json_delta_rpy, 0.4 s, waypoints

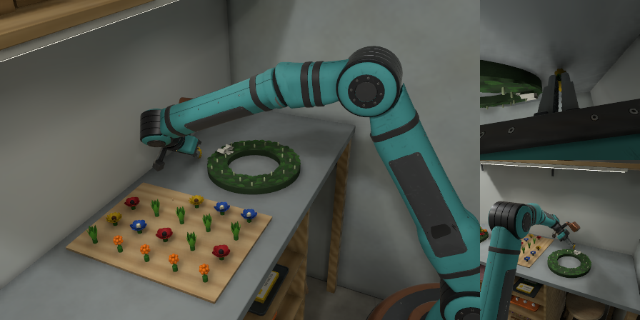R 873 69 32, 12 -70 -71, 98 18 0, 7. Camera 36 915 692, 53 -68 -51, -80 -60 -4

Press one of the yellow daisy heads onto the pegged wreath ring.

{"arm": {"position": {"x": -1.5, "y": 5.9, "z": -11.9}, "rotation": {"roll": 0.4, "pitch": 0.2, "yaw": 0.1}, "grip": 0.07}}
